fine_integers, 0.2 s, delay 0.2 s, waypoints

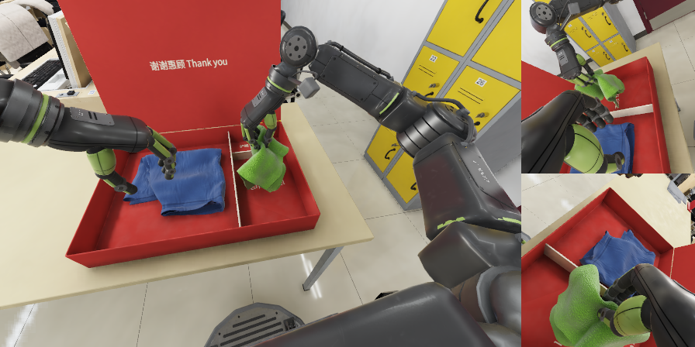R 478 -138 183, -2 -16 -99, 6 98 -16, 2, tips 17 42 123, 20 60 127, 3 58 127, -12 50 122, -28 51 109. L 357 100 260, 1 -2 -100, -34 94 -2, 44, tips 14 -17 124, 21 -76 125, 4 -77 125, -13 -77 121, -28 -79 110. Base. Head -16 49. Camera 98 -21 521, 63 -18 -75, -28 -96 0
47773,-13761,18274,-975,-31166,2547,176,1664,4226,12335,1976,6023,12676,300,5783,12666,-1231,5017,12206,-2781,5109,10874,35698,9973,25960,-5398,30893,-334,4434,1445,-1726,12438,2128,-7639,12514,372,-7682,12547,-1293,-7686,12147,-2760,-7903,10966,0,0,0,-2786,8488

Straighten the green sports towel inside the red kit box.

48260,-13525,20062,-979,-31219,2287,0,2062,7529,10524,1993,3483,11616,460,4455,12012,-1211,4997,12154,-2788,5100,10874,35313,7934,26165,-3651,31250,-278,4457,1466,-1762,12439,2121,-7555,12510,376,-7640,12542,-1287,-7616,12147,-2755,-7833,10963,1,16,2,-2780,8488
